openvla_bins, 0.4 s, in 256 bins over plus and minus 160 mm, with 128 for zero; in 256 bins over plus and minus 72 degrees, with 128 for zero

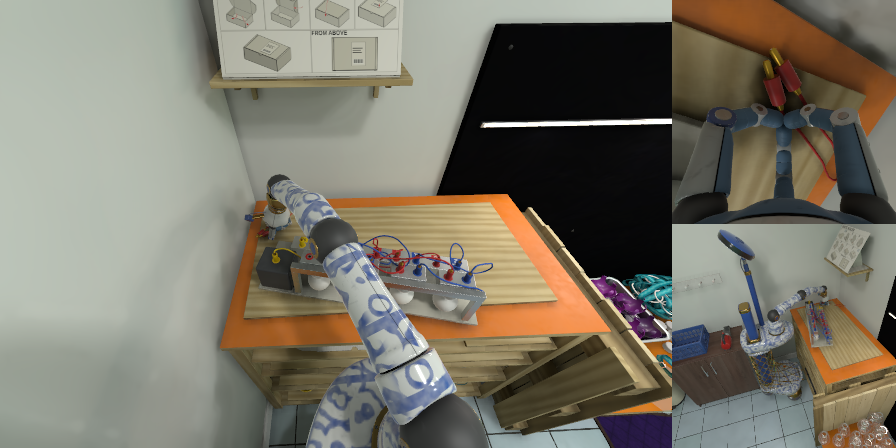R -226 24 984, -25 52 82, 13 -82 56, 2, tips 0 -9 132, 7 5 131, -8 5 131. Base. Head -3 46. Camera 1597, 0 -70 -72

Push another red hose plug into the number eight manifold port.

128 119 118 128 128 128 0 128 128 128 128 128 128 128 128 129 128 128 128 128 128
